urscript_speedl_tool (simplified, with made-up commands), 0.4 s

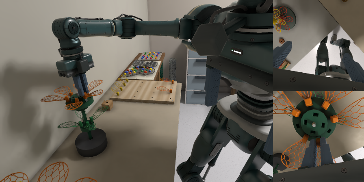R -211 266 541, 3 100 -4, 55 2 83, 10. L 141 174 220, 0 100 0, -29 0 96, 110. Base. Camera 518, -4 46 89, 100 9 0

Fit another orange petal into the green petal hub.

right: speedl(in_tool([-0.001, 0.000, 0.022, 0.00, 0.00, 0.00]), a=5)
right: rq_move(239)
left: speedl(in_tool([0.000, 0.000, 0.000, 0.00, 0.00, 0.00]), a=5)
left: rq_move(0)
set_base([0.000, 0.000, 0.000])
